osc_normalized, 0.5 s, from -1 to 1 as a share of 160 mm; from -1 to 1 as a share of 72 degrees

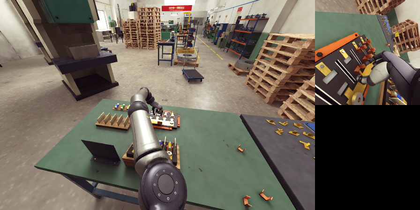R 167 -668 905, 0 18 -98, -100 0 0, 25, tips 13 13 104, 13 65 105, 6 37 56, -8 35 50. Base. Head -80 38. Camera 65 -89 1456, 14 -77 -62, -98 -17 0

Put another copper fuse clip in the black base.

[-0.462, 0.438, 0.127, -0.073, 0.012, -0.235, 0.36, 0.000, 0.000, 0.000, 0.001, -0.010, 0.002, -0.006, 0.000, 0.029, 0.000, -0.006, 0.020, 0.000, 0.000, 0.000, 0.000, 0.000]
